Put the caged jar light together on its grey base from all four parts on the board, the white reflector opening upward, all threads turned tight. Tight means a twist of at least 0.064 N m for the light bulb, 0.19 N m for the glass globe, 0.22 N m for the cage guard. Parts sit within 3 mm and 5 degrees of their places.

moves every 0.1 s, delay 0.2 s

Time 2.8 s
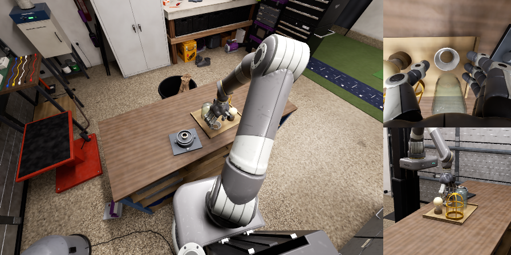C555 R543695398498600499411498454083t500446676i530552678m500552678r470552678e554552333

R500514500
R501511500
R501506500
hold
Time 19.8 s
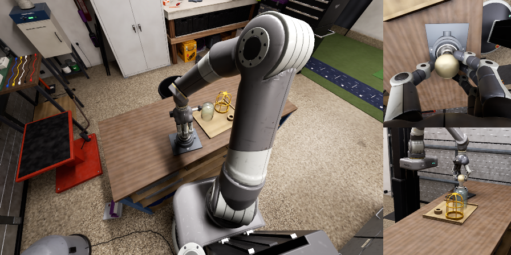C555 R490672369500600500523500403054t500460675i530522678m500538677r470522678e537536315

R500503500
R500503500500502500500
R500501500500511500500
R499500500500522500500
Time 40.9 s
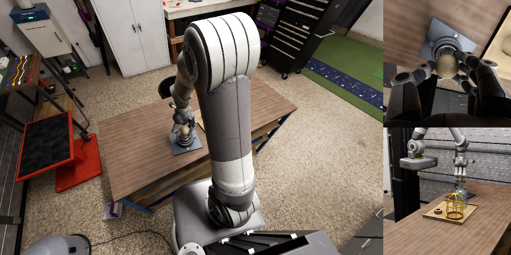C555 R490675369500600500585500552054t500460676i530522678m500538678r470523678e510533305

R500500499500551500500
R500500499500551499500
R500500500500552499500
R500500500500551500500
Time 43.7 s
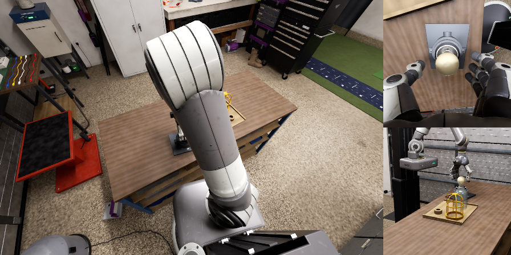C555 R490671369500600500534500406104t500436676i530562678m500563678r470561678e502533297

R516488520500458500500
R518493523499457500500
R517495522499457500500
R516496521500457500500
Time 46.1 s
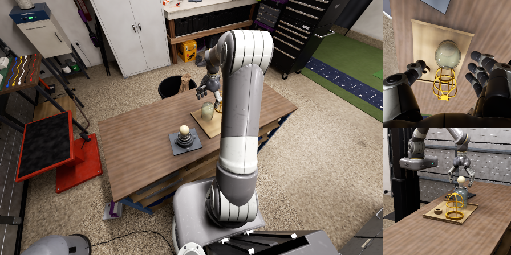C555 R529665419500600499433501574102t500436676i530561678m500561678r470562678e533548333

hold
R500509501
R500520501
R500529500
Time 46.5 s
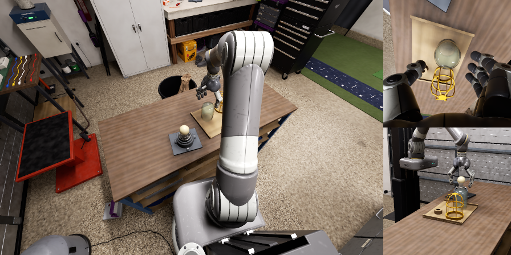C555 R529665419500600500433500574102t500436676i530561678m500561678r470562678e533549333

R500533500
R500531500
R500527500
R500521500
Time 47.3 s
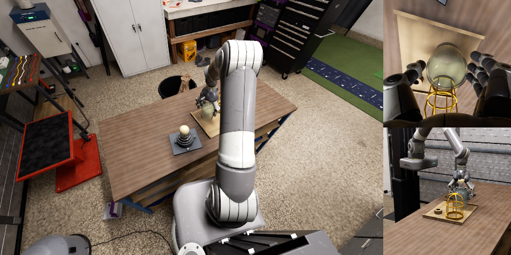C555 R529687419500600500433500574102t500436676i530561678m500561678r470562678e533557341

hold
Rt500504500i500495500m500496500r500496500
Rt500505500i500494500m500495500r500495500
Ri500494500m500495500r500495500
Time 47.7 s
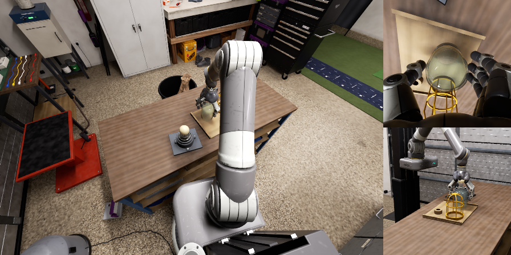C555 R529687419500600500433500574101t500437676i530561678m500561678r470561678e533557341

Ri500494500m500495500r500495500
Rt500502500i500494500m500495500r500495500
Rt500502500i500495500m500495500r500495500
Rt500503500i500495500m500495500r500495500
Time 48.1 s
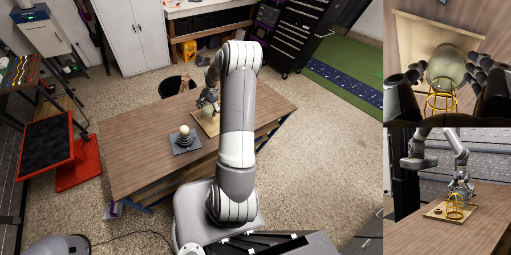C555 R529687419500600500433500574090t500441676i530553678m500555678r470555678e533557341

Rt500504500i500495500m500499500r500495500
Rt500505500i500495500m500501500r500495500
Rt500505500i500495500m500501500r500495500
Rt500500501i500495500r500495500
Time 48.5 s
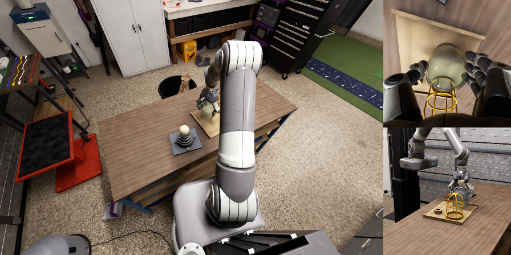C555 R529687419500600500433500574086t500444676i530547678m500554678r470549678e533557341

Rt500499500i500495500r500495500
Ri500501500r500495500
Ri500501500r500495500
Rt500503500i500499500m500498500r500499500
Rt500509500i500495500m500496500r500497500
Rt500514499i500492499m500493500r500494499
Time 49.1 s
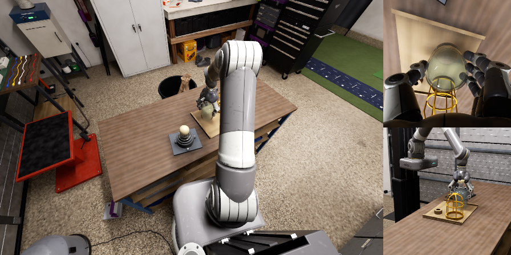C555 R529687419500600500433500574084t500445676i530544678m500553678r470544678e533557341

Rt500515499m500493500r500493499
R500498500t500515499i500491499m500492500r500491499
R500492500m500491500
R500483500500498500500
R499470499500490500500
R498460498500481500500
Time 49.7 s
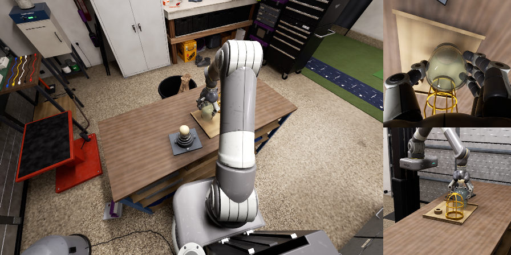C555 R529685419500600500433500574083t500446676i530544678m500552678r470543678e533555340

R496455495500472500500
R494455492500466500500
R492458489499464500500
R489461486499464499500
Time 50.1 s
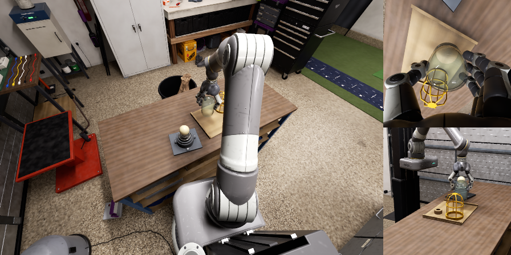C555 R528668417500600501412499547083t500446676i530544678m500552678r470543678e536547331

R486466483500464500500
R485470481500464500500
R483475478499464500500
R482479476499464500500
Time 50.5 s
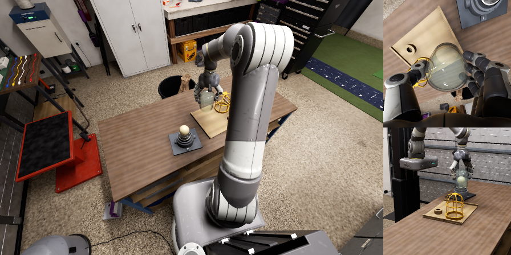C555 R523652411500600501400500493083t500446676i530544678m500552678r470543678e537539321

R480483475499464500500
R479486474500464500500
R478489472500464500500
R478491471499464499500
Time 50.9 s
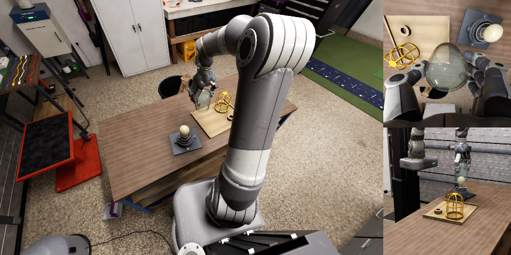C555 R515643400500600500419500441083t500446676i530544678m500552678r470543678e537534311

R477494470499464500500
R475496469499465500500
R475498468499466500500
R476499469500468500500
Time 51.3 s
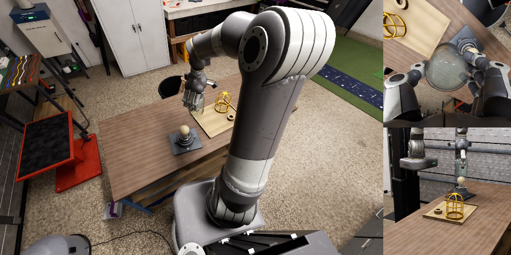C555 R505641387500600500463500407083t500446676i530544678m500552678r470543678e535529301

R482501476500477500500e506496490
R488501484499486500500e517500500
R492501489499490501500e519502504
R491501488499490501500e517503504
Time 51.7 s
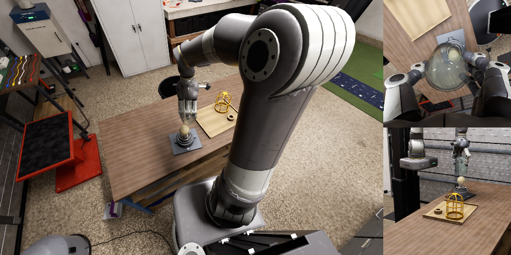C555 R496641376501600501504501400083t500446676i530544678m500552678r470543678e537528297

R490502487499490500500e516503505
R491505488500490500500e513503505
R494505492500493501500e509502504
hold
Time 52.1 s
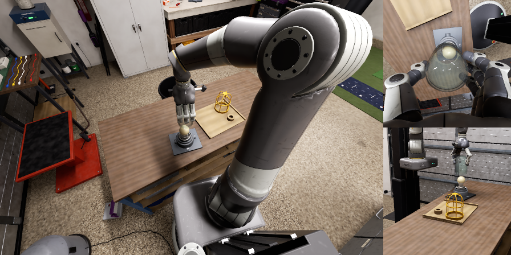C555 R491642370500600500520500402083t500446676i530544678m500552678r470543678e543529298

hold
hold
R500510499
R500521498
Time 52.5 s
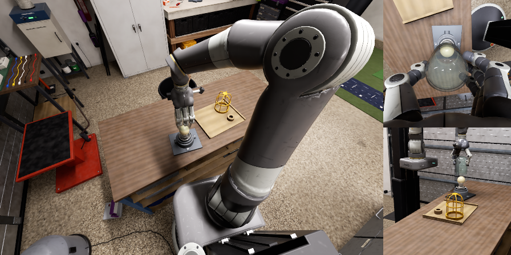C555 R490643369500600500524500403083t500446676i530544678m500552678r470543678e544529299

R500530499
R500534500
R500533500
R500529500
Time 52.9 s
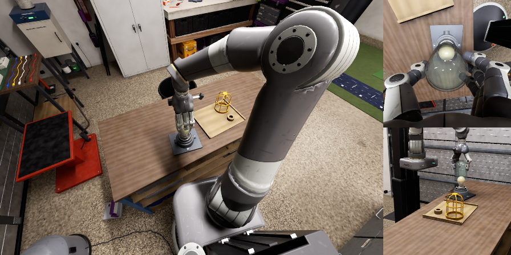C555 R490656368500600500524500403083t500446676i530544678m500552678r470543678e546533307

R500522499
R500516500
R500508500
hold
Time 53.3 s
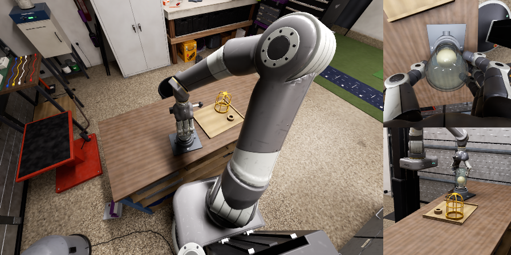C555 R490667368500600500523500403083t500446676i530544678m500552678r470543678e547537315

hold
hold
hold
R501501500
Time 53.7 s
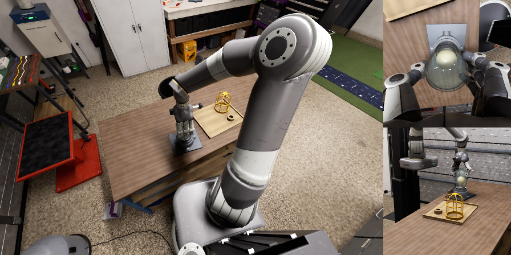C555 R490668368499600500523500403083t500446676i530544678m500552678r470543678e547537315

R501504500
R500507500
R500508500
R500506500
R500504500
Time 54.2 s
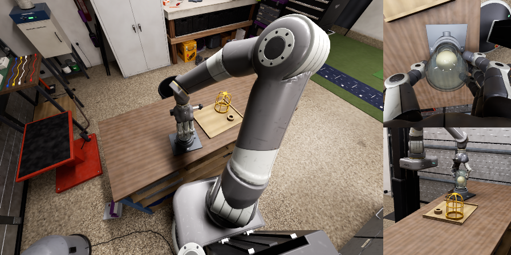C555 R490670368500600500524500403083t500446676i530544678m500552678r470543678e547538317

hold
hold
hold
R500500500
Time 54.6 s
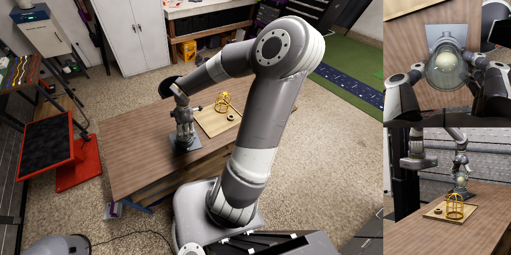C555 R490672368499600500524500403083t500446676i530544678m500552678r470543678e547539318

R500502500
R500503500
R500502499500502499500
R500501499500511500500
R500499500500522500500
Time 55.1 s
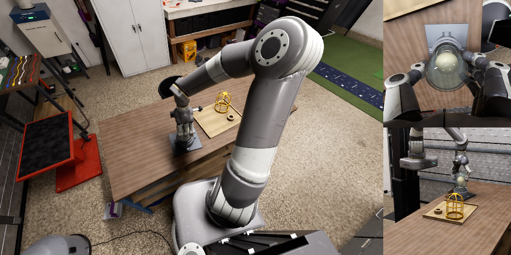C555 R490673368500600500523500403083t500446676i530544678m500552678r470543678e546539319

R500499499500536500500
R500499499500547500500
R500499499500551500500
R500499499500552500500
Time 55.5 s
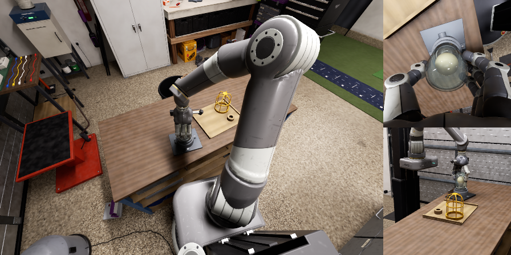C555 R490674368500600500481500402083t500445676i530543678m500552678r470543678e542537317

R500499499500552500500
R500499499500551500500
R500499499500551500500
R500499500500551500500
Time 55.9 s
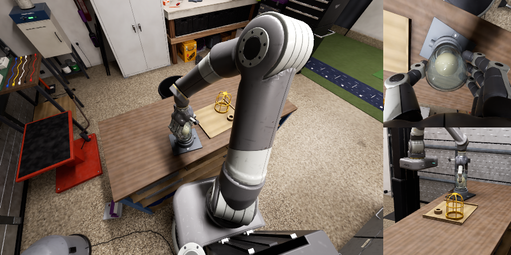C555 R490674368500600500416500445083t500445676i530543678m500552678r470543678e535535314

R500499500500551500500
R500499500500552500500
R500499500500552500500
R500499500500551500500
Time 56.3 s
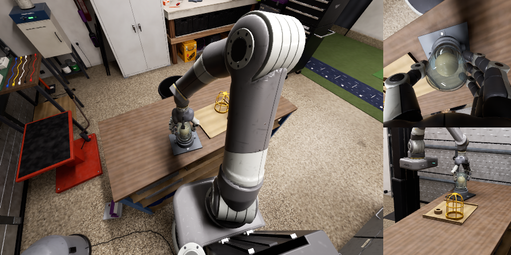C555 R490674369500600500402500521083t500445676i530543678m500552678r470543678e530534312

R500499500500551500500
R500499500500551500500e493499497
R500498500500551500500
R500498500500551500500
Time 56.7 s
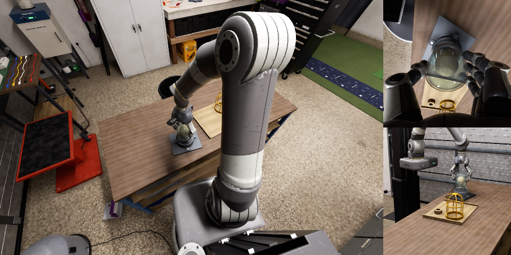C555 R490674369500600500447500585083t500445676i530543678m500552678r470543678e525533310

R500499500500551500500
R500499500500551500500
R500498500500551500500
R500498500500551500500
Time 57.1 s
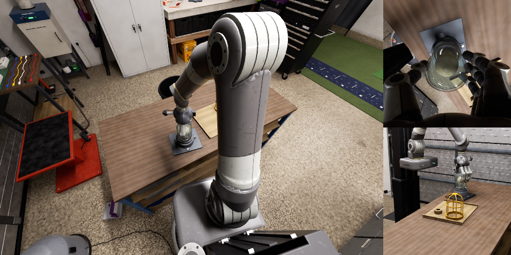C555 R490674369500600500532500595083t500445676i530543678m500552678r470543678e521533308

R500498500500551500500
R500498500500551500500
R500498500500551500500
R500498499500551500500
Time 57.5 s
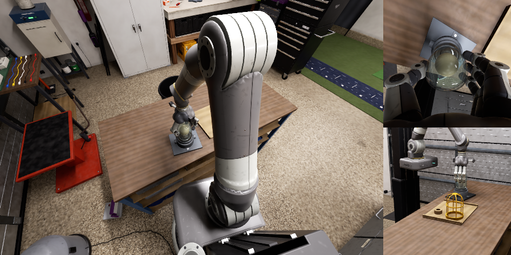C555 R490674369500600500585500552083t500445676i530543678m500552678r470543678e517533307

R500498499500551500500
R500498499500551500500
R500498499501551500500
R500498499501551500500
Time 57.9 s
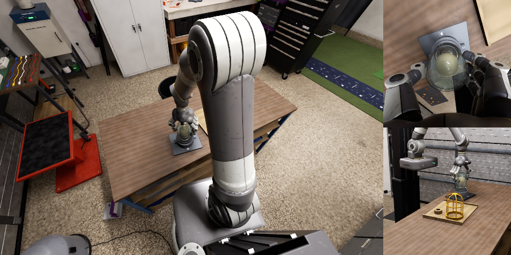C555 R490674368500600500597500476083t500445676i530543678m500552678r470543678e512533305

R500498499500551500500e494501497
R500498499500550501500
R500498499500541501500
R500498499500529500500e488501495
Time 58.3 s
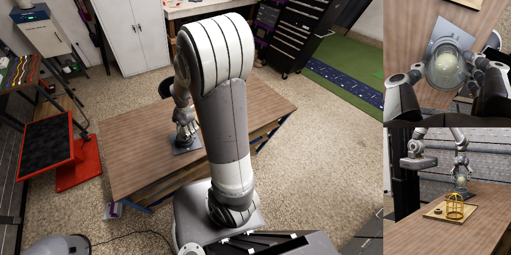C555 R490674368500600500551500414083t500445676i530543678m500552678r470543678e509533303

R500498499500515500500
hold
hold
R500499499t500512499i500494499m500495499r500495499
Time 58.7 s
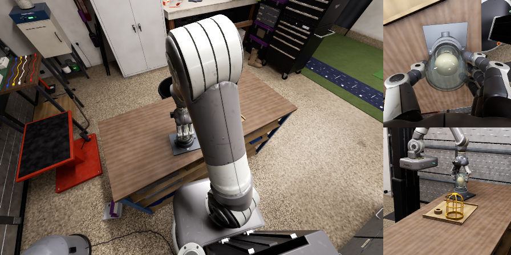C555 R490675368500600500516500401083t500445676i530543678m500552678r470543678e506534302

Rt500504500i500498500m500498500r500498500e496501497
Rt500499500i500501500m500501500r500501500
Rt500498500i500502500m500502500r500502500
Rt500497500i500504500m500504500r500504500
